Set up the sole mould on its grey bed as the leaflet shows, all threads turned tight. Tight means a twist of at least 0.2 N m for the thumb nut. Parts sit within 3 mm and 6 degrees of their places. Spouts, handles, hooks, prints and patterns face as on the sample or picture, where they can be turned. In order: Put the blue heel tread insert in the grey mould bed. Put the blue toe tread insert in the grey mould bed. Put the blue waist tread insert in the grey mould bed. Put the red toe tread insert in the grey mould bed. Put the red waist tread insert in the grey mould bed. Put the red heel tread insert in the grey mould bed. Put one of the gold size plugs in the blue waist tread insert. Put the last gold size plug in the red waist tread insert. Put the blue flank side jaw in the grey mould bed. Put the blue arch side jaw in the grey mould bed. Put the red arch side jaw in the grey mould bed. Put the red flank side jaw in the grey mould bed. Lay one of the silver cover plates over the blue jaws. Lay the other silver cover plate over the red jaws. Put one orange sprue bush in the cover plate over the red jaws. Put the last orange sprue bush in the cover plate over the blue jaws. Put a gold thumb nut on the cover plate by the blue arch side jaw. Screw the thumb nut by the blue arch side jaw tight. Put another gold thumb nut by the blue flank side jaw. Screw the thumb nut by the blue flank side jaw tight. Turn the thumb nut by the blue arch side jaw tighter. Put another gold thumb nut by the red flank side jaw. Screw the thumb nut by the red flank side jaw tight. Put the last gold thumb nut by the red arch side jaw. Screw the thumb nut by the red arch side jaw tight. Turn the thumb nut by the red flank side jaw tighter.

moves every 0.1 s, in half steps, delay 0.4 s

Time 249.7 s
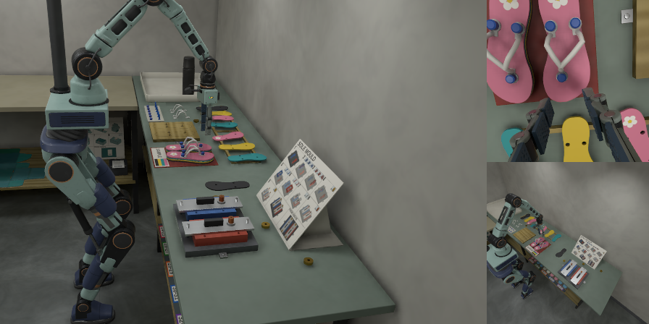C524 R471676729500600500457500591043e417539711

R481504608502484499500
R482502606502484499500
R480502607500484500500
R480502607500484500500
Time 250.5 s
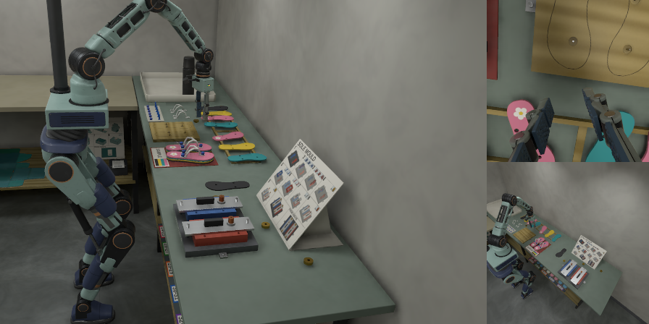C524 R463676776500600499436500577043e413548733

R483506595500486500500
R484516580500488500500
R488534562502490499500
R493542541502494499500
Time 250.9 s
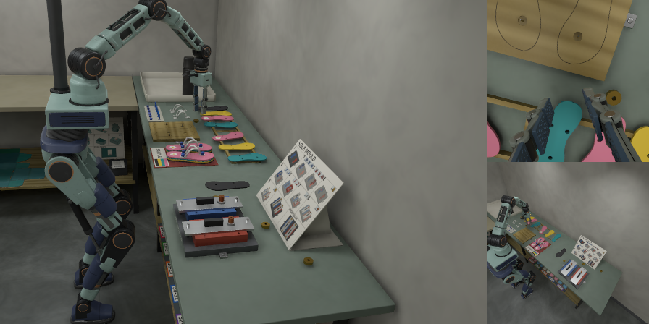C524 R458677800500600500427500568043e412558744

R497538522502496499500
R500526511
R499512504
hold
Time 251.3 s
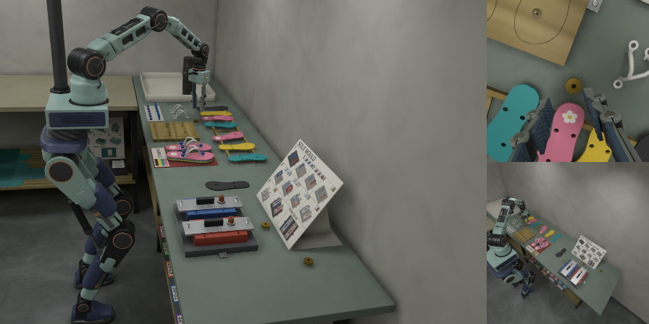C524 R455681818500600499421500561043e411571754

hold
hold
R496504489
R492508477
